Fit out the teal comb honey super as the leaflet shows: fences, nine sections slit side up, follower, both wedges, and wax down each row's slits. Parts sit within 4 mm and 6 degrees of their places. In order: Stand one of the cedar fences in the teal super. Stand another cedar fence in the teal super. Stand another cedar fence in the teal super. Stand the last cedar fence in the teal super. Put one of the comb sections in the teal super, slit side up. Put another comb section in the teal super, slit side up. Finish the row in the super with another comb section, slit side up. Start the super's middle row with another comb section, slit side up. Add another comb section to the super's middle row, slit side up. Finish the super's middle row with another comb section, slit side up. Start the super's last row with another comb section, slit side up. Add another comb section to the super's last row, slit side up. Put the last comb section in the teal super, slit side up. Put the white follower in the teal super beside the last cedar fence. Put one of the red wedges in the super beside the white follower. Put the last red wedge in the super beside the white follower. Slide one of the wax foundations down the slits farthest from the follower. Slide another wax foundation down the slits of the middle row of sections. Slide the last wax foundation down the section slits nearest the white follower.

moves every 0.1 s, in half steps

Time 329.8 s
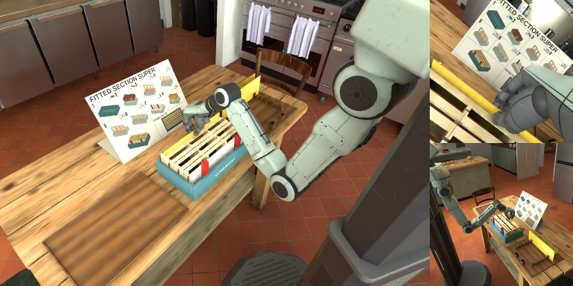C544 R482684459495600504420493560000t520546649i531564650m508563649r486550571e561669384

Rt500499500i500499500m500499500
Ri500501500m500501500
hold
Rt500499500i500502500m500502500
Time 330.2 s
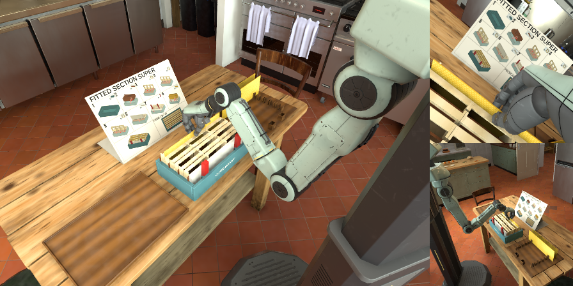C544 R482684459495600504420493560001t520545649i531566650m508565650r486550571e561669384

Rt500498500
Rt500494500i500505500m500505500
Rt500490500i500507500m500508500r500499504
Rt500490500r500499506
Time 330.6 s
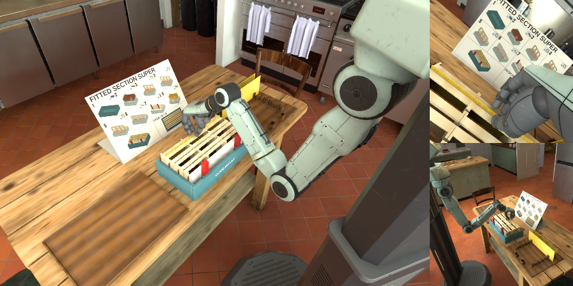C544 R482684459495600504420493560013t520539648i531572650m508571650r487549573e561669384

Rt499492500m500505500r500499506
Rt499500500r500499505
Rt500503500
Rt500504500
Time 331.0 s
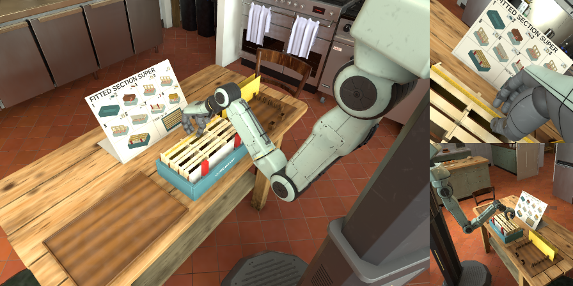C544 R482684459495600504420493560018t519536648i531573650m508574650r487548579e561669384

hold
hold
R500486500t500499500i499499500
R501472503t500503499i499497499m500498499r500500499
R510458516t500501500i500499500m500499500r500500501
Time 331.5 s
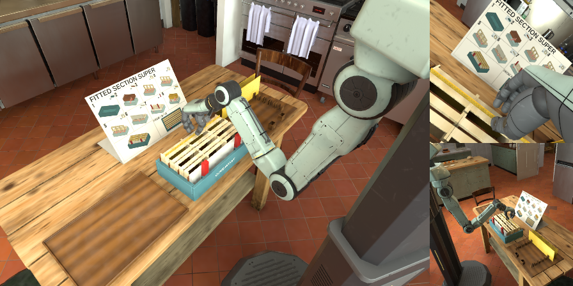C544 R482682459495600505420493560017t519538648i531573650m508574650r487548579e560669385

R520454535i500499500
R532464561498502499500t500503500i500499500m500499500r500501498
R543482583r500500496
R548494592499502497500t500499500i500501500m500501500r500500501
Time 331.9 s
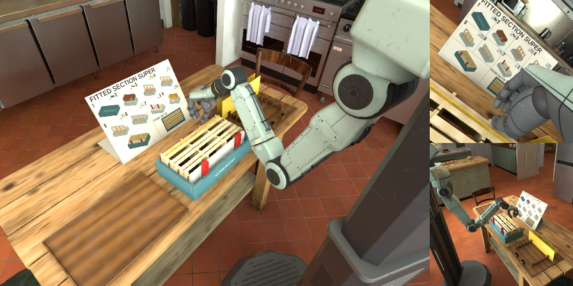C544 R488674471495600504421494560011t520541648i531571650m508573649r487549577e557666395

R550498591499502497500t500498500m500500501
R549500590t500498501
R549500590500502500500i500501500
R548500592500504500500
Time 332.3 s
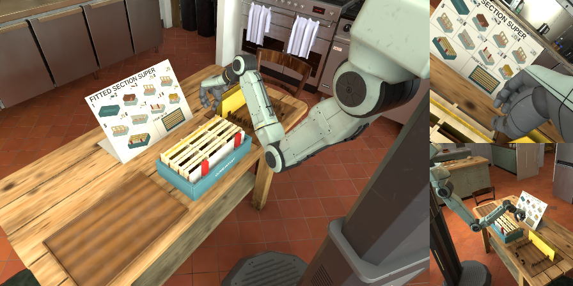C544 R499674491496600503421495561014t520539649i531572650m508573650r487548580e558661407

R548500592499504497500
R549498590
R549498590501502498500
R549498590
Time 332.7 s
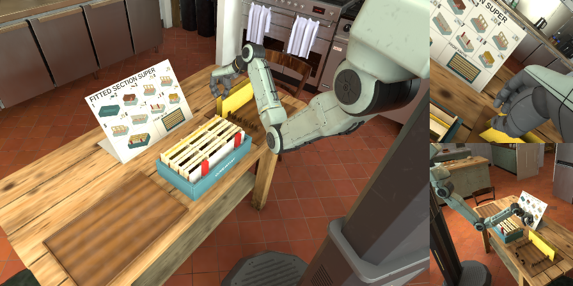C544 R510674511498600502422497563014t520539649i531573650m508573650r487548580e560654421

R549500590500504500500
R548500592
R549500590501502498500
R548500587
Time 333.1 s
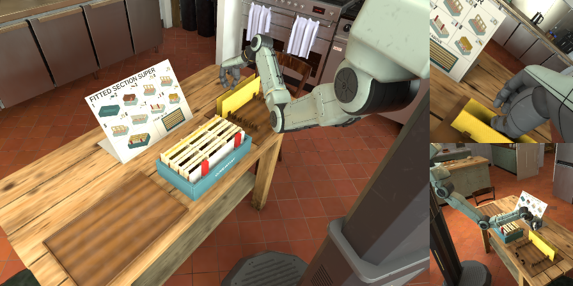C544 R521674531498600500423499564014t520539649i531573650m508573650r487548580e563643435

R546504586503502499500
R542514577
R534524565
R521530542
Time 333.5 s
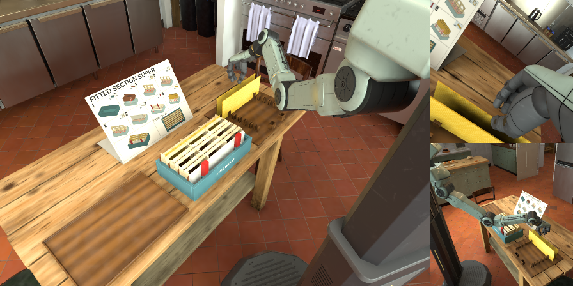C544 R530677548499600500424499565014t520539649i531573650m508573650r487548580e567630448

R510528521
R501518507
hold
hold
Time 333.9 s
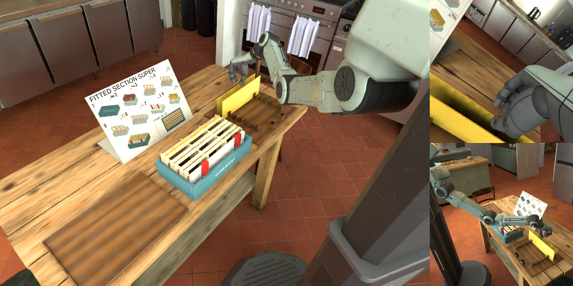C544 R532681551499600501424498565014t520539649i531573650m508573650r487548580e568628450

hold
R497512501
R497522501
R497528501
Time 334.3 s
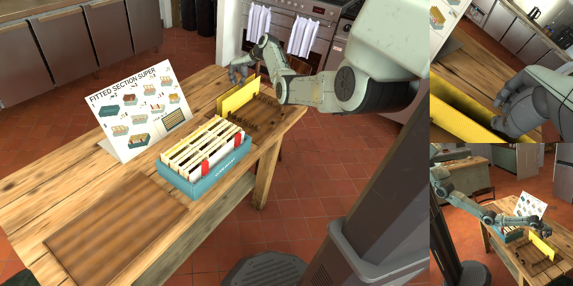C544 R531683551499600501424498565014t520539649i531573650m508573650r487548580e567628449

R499530502
R500522500
R500512500
R501506498
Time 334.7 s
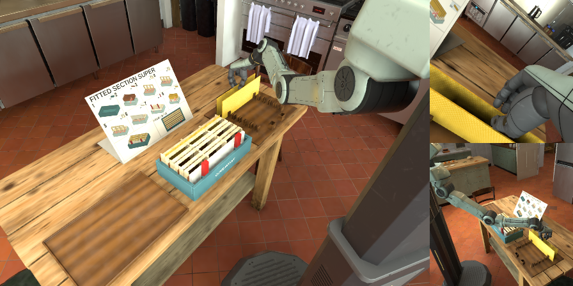C544 R531688552499600501424498565014t520539649i531573650m508573650r487548580e567628450

hold
R500500500
hold
Rt500503499i500499500m500497499
Rt500506499i500496500m500494499
R501500498t500505500
